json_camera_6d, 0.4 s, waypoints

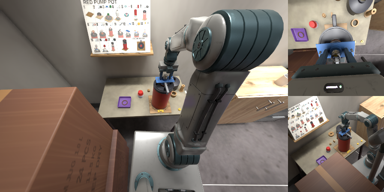R 149 -127 670, -1 59 81, 100 -6 5, 54. Base. Head 2 54. Camera 1512, 0 -58 -81
{"arm": {"position": [0.149, -0.127, 0.670], "rotation": [-0.076, -0.807, 0.585, 0.997, -0.058, 0.049], "gripper": 0.054}, "base": [0.000, 0.000, 0.000], "head": [0.038, 0.948]}

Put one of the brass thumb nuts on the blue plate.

{"arm": {"position": [0.149, -0.143, 0.649], "rotation": [-0.076, -0.807, 0.585, 0.997, -0.059, 0.048], "gripper": 0.054}, "base": [0.000, 0.000, 0.000], "head": [0.037, 0.947]}
